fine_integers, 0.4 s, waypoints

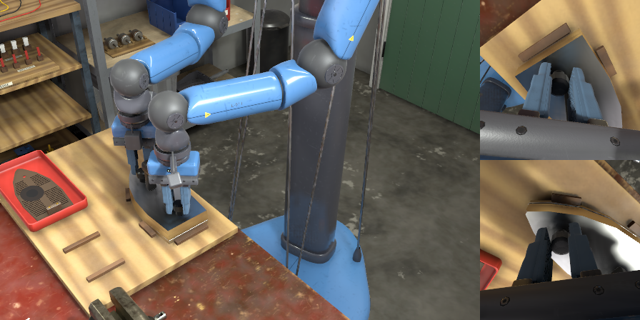R 411 -173 865, 0 0 -100, -50 86 0, 23. L 469 -26 864, 1 0 -100, 50 -86 0, 23. Base. Camera 1129 570 1623, -67 -45 -59, -55 84 -1
41052,-17331,86520,-8187,30324,33,2307,46888,-2645,86354,-30332,-8174,-126,2301,0,0,0

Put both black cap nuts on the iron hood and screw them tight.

41134,-17425,86576,-8017,30358,29,3507,46807,-2589,86404,-30374,-8000,-95,3502,4,-19,-2
